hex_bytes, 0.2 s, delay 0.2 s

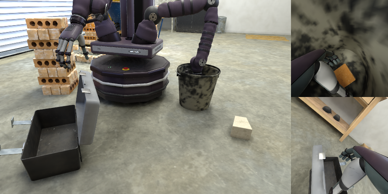R -287 222 812, 0 100 0, -32 0 -95, 114, tips 15 -24 137, 21 109 141, 4 109 141, -13 110 136, -28 111 118. L 329 595 1241, -32 92 25, -60 -40 70, 101, tips 15 16 140, 21 -101 141, 4 -100 141, -13 -100 136, -27 -104 121. Camera 649, 0 43 90, 100 0 0

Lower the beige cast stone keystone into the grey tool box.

7547F48018008008000008008008008008008008008008008008008008008008008748C962A7B98187C615D800800800800800800800800800800800800800800800
